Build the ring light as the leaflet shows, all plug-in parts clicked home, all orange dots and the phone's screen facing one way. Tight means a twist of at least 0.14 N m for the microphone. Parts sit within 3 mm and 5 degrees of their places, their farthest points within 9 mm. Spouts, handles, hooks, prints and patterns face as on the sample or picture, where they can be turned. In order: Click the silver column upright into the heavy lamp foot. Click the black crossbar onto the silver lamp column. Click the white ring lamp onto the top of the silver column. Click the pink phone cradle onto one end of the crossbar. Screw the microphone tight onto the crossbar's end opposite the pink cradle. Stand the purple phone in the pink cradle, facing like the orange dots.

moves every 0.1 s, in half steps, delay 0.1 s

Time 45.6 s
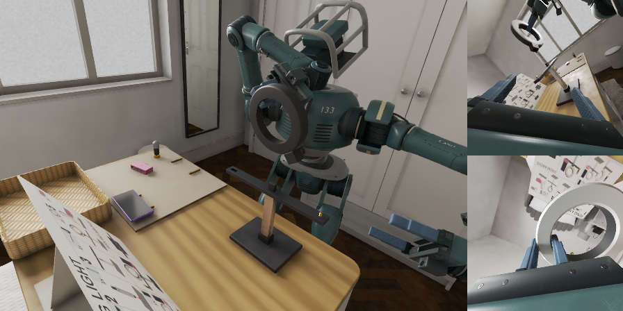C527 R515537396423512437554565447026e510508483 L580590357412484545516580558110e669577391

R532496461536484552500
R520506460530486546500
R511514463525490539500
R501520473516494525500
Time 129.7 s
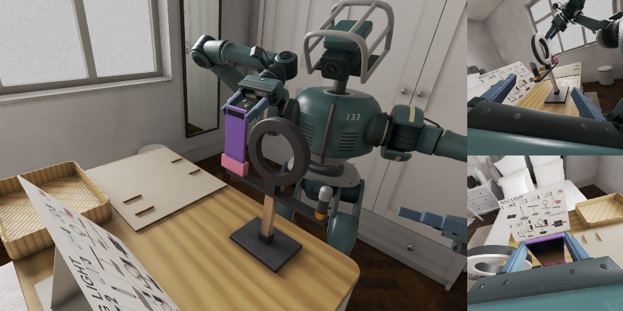C527 R503552405438546437430502571070e479524486 L592581355408491538528554579110e694573388

R500520500
R500512500
R500506500
hold
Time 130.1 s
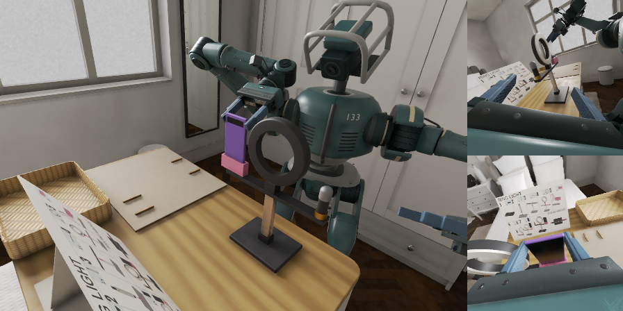C527 R503556404438546437430502571070e478525485 L592581355408491538528554579110e694573388

hold
R499502499500500500510
R499502499499500499509
hold
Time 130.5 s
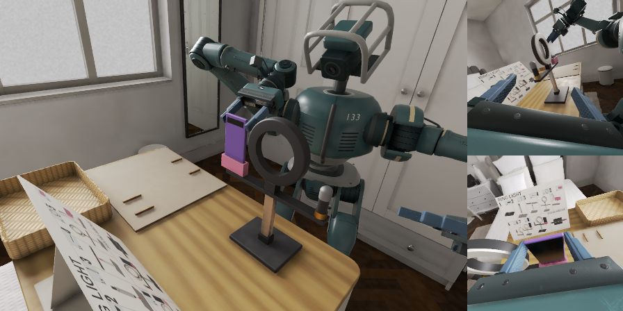C527 R503556404437546437430502571078e478525485 L592581355408491538528554579110e694573388

hold
R503498503
R507496507
R514490514
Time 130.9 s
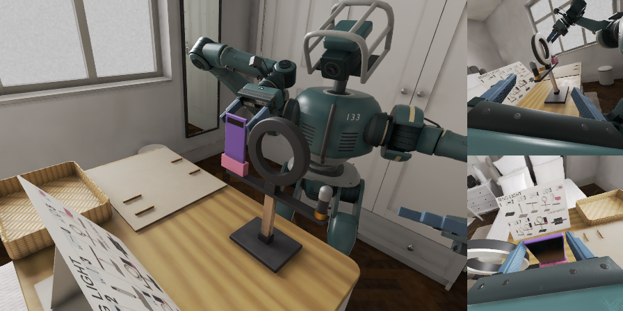C527 R503556405438546437430503571079e478525485 L592581355408491538528554579110e694573388

R523484523e516480510
R523474534
R520464545
R506458557501500501531
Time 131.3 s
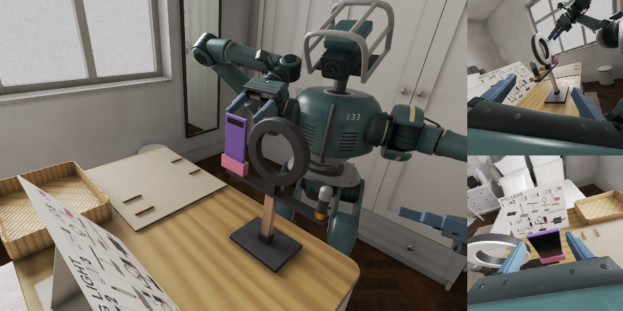C527 R507553409438546437430503571079e480522488 L592581355408491538528554579110e694573388

R491450562
R483454557
R483466542
R490480524
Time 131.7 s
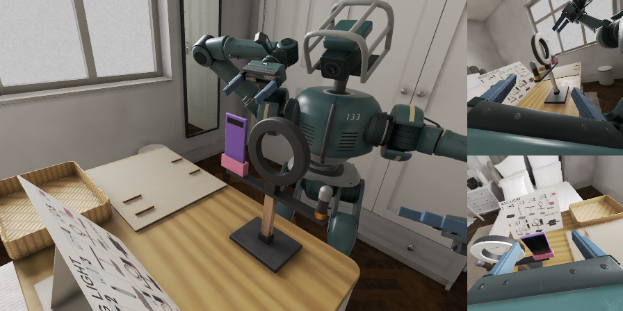C527 R506543421438546437429502571102e479524498 L592581355408491539528554579110e694573388

R496490510
R499498501
hold
hold
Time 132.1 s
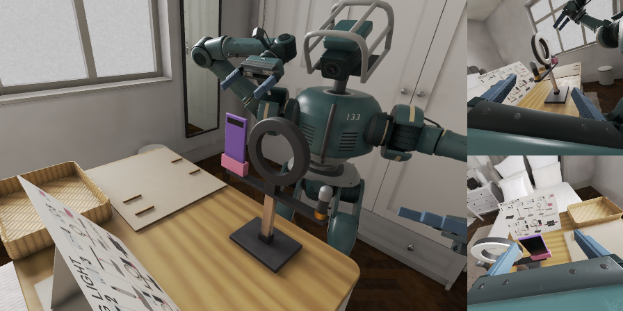C527 R505541424438546437430502571110e478526501 L592581355408491538528554579110e694573388

hold
hold
hold
hold
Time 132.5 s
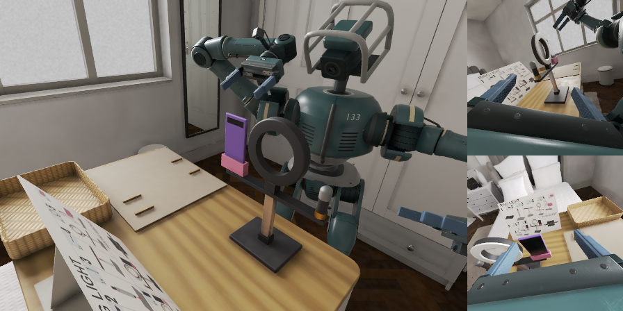C527 R505541424438546437430502571110e478526501 L592581355408491538528554579110e694573388

hold
hold
hold
hold
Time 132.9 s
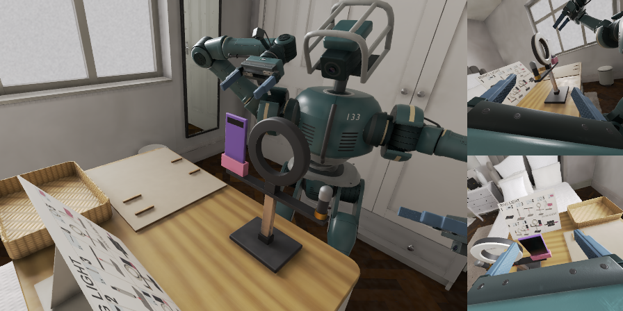C527 R505541424438546437430502571110e478526501 L592581355408491538528554579110e694573388

done
